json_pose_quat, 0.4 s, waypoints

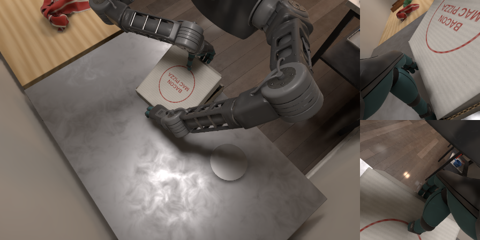R 203 59 965, 18 2 -98, -98 -6 -18, 65, tips 15 7 124, 21 87 125, 4 87 126, -13 88 122. L 438 123 862, -1 0 -100, -7 100 0, 96, tips 15 12 123, 22 -106 124, 4 -106 125, -13 -107 122. Base. Camera 649 450 1782, -26 -29 -92, -74 67 0
{"right": {"position": [0.203, 0.059, 0.965], "rotation": [0.067, -0.726, 0.682, -0.059], "gripper": 0.065, "thumb": [0.015, 0.007, 0.124], "index": [0.021, 0.087, 0.125], "middle": [0.004, 0.087, 0.126], "ring": [-0.013, 0.088, 0.122]}, "left": {"position": [0.438, 0.123, 0.862], "rotation": [0.007, 0.033, -0.999, 0.002], "gripper": 0.096, "thumb": [0.015, 0.012, 0.123], "index": [0.022, -0.106, 0.124], "middle": [0.004, -0.106, 0.125], "ring": [-0.013, -0.107, 0.122]}, "base": [0.000, 0.000, 0.000]}

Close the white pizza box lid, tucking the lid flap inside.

{"right": {"position": [0.225, 0.061, 0.943], "rotation": [0.064, -0.727, 0.681, -0.056], "thumb": [0.015, 0.006, 0.125], "ring": [-0.013, 0.087, 0.122]}, "left": {"position": [0.437, 0.123, 0.861], "rotation": [0.007, 0.032, -0.999, 0.002], "index": [0.023, -0.103, 0.124], "ring": [-0.012, -0.106, 0.122]}}
